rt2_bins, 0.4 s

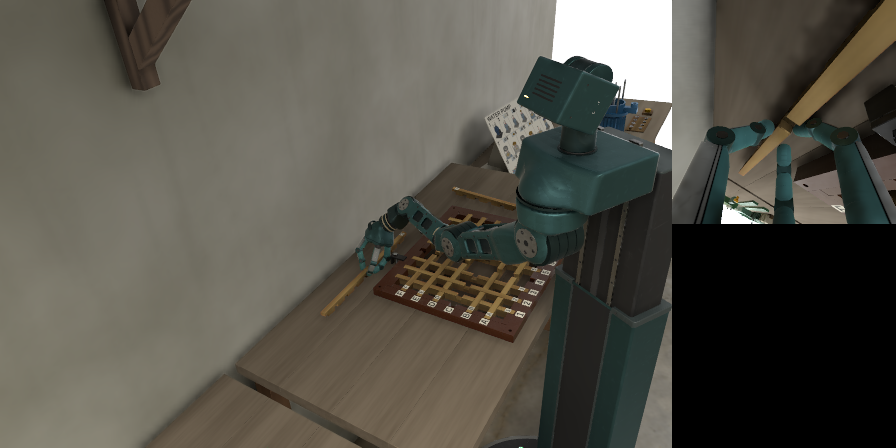R 218 -599 22, 44 7 -90, -49 85 -17, 27, tips 0 -22 152, 18 11 152, -19 11 152. Base. Camera 772 709 1072, -28 -80 -52, -91 40 -12

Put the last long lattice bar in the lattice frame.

0 128 129 128 128 128 128 221 128 126 128 124 125 128 132 125 128 128 128 128
